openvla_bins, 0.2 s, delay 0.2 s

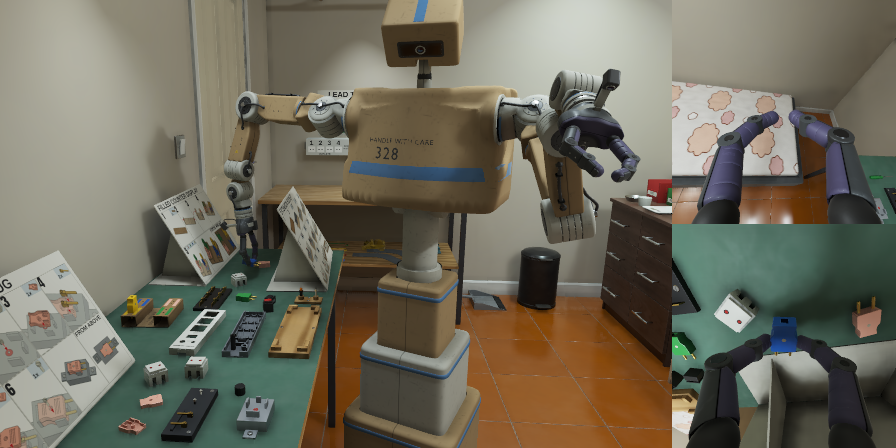R -284 121 1711, 12 97 19, 25 -22 95, 25, tips 0 -21 145, 0 20 146. L 360 -71 680, -18 64 -75, -97 -23 3, 11, tips 0 14 146, 0 -14 146. Base. Camera 587, 0 -97 -24

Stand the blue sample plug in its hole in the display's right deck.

108 114 101 132 119 153 20 128 128 128 128 128 128 128 128 128 128 128 128 23 128 128 128 128 128 128 128 128 128
